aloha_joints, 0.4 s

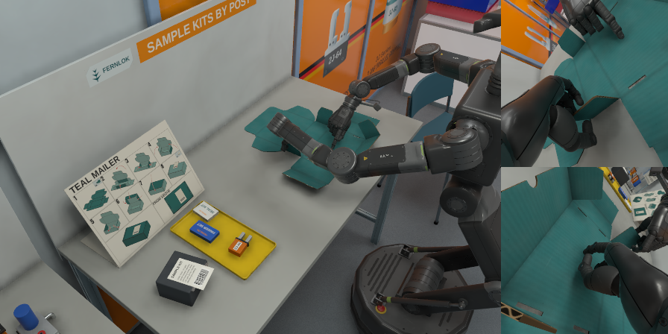R joints 79 33 -100 85 105 -38 -51, 492 -54 10, 14 4 -99, 4 100 4, 0, tips 33 78 94, 29 110 121, 5 40 64, -10 38 59, -22 37 55. L joints 65 22 -53 47 93 -70 -84, 617 134 39, 21 -8 -97, 1 100 -8, 17, tips 17 -24 106, 17 -68 107, 6 -44 74, -10 -40 66, -22 -39 60. Torso joints 327. Base. Camera -64 1311 1125, 45 -60 -66, -81 -58 -2
[1.127, 0.379, -0.929, 0.824, 1.629, -1.221, -1.458, 0.17, 0.017, -0.024, 0.106, 0.017, -0.068, 0.107, 0.006, -0.044, 0.074, -0.010, -0.040, 0.066, -0.022, -0.039, 0.060, 1.373, 0.581, -1.741, 1.489, 1.837, -0.660, -0.885, 0.00, 0.033, 0.078, 0.094, 0.029, 0.110, 0.121, 0.005, 0.040, 0.064, -0.010, 0.038, 0.059, -0.022, 0.037, 0.055, 0.327, 0.000, 0.000, 0.000]

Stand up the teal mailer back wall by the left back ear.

[1.130, 0.376, -0.929, 0.816, 1.630, -1.223, -1.463, 0.08, 0.018, -0.030, 0.107, 0.018, -0.060, 0.108, 0.006, -0.044, 0.074, -0.011, -0.040, 0.066, -0.021, -0.038, 0.060, 1.393, 0.536, -1.811, 1.474, 1.757, -0.671, -0.807, 0.00, 0.033, 0.078, 0.094, 0.030, 0.098, 0.124, 0.005, 0.040, 0.064, -0.010, 0.038, 0.059, -0.021, 0.037, 0.055, 0.327, 0.000, 0.000, 0.000]
